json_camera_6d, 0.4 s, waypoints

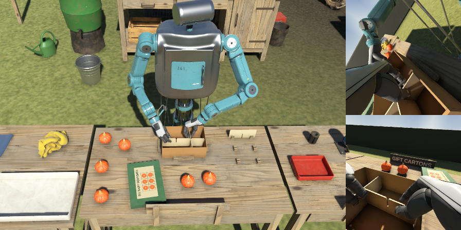R -19 144 1876, 55 59 59, 4 69 -72, 4, tips 15 33 124, 16 61 126, 7 44 75. L 104 126 1907, -6 85 53, 100 7 0, 0, tips 16 -39 124, 20 -55 125, 4 -53 126. Base. Camera 1468, 2 -72 -69
{"right": {"position": [-0.019, 0.144, 1.876], "rotation": [0.831, -0.427, -0.356, 0.044, 0.689, -0.723], "gripper": 0.004, "thumb": [0.015, 0.033, 0.124], "index": [0.016, 0.061, 0.126], "middle": [0.007, 0.044, 0.075]}, "left": {"position": [0.104, 0.126, 1.907], "rotation": [0.038, -0.525, 0.850, 0.997, 0.072, -0.001], "gripper": 0.000, "thumb": [0.016, -0.039, 0.124], "index": [0.020, -0.055, 0.125], "middle": [0.004, -0.053, 0.126]}, "base": [0.000, 0.000, 0.000]}

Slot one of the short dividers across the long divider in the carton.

{"right": {"position": [-0.019, 0.144, 1.876], "rotation": [0.831, -0.427, -0.356, 0.044, 0.689, -0.723], "gripper": 0.004, "thumb": [0.015, 0.033, 0.124], "index": [0.015, 0.061, 0.125], "middle": [0.007, 0.044, 0.075]}, "left": {"position": [0.104, 0.126, 1.908], "rotation": [0.038, -0.526, 0.850, 0.997, 0.071, -0.001], "gripper": 0.011, "thumb": [0.015, -0.032, 0.125], "index": [0.019, -0.059, 0.125], "middle": [0.005, -0.057, 0.126]}, "base": [0.000, 0.000, 0.000]}
